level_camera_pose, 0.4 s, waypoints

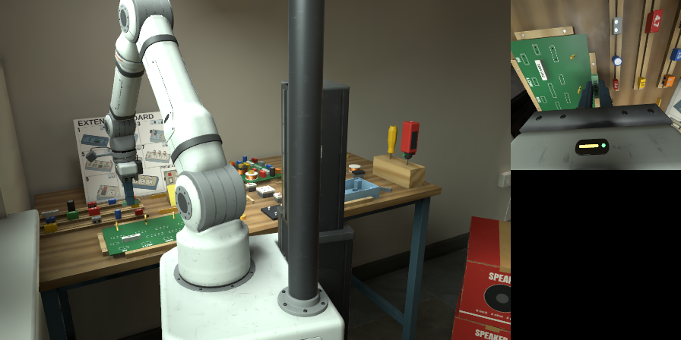R -377 463 1157, 1 100 -1, -43 1 90, 11. Base. Camera 544, -1 31 95, 100 2 0
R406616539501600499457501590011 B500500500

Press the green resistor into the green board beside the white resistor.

R422616521501600499457501590000
